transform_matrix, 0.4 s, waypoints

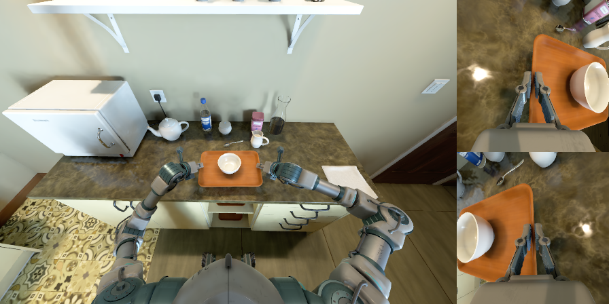R 543 -164 232, 63 33 -70, -1 -90 -43, 6. L 543 149 235, 64 -32 -70, 3 -90 44, 6. Base. Head 0 50. Camera 93 0 883, 64 0 -77, 0 -100 0
right matrix: 0.778 -0.006 0.629 0.543 -0.277 -0.901 0.334 -0.164 0.564 -0.434 -0.702 0.232; gripper: 0.006
left matrix: 0.765 0.030 0.644 0.543 0.302 -0.899 -0.317 0.149 0.569 0.437 -0.697 0.235; gripper: 0.006
base: 0.000 0.000 0.000
head: 0.001 0.871

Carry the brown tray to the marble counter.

right matrix: 0.769 -0.040 0.638 0.557 -0.299 -0.905 0.304 -0.179 0.565 -0.424 -0.707 0.193; gripper: 0.000
left matrix: 0.777 -0.001 0.630 0.569 0.271 -0.902 -0.336 0.135 0.568 0.432 -0.701 0.196; gripper: 0.000
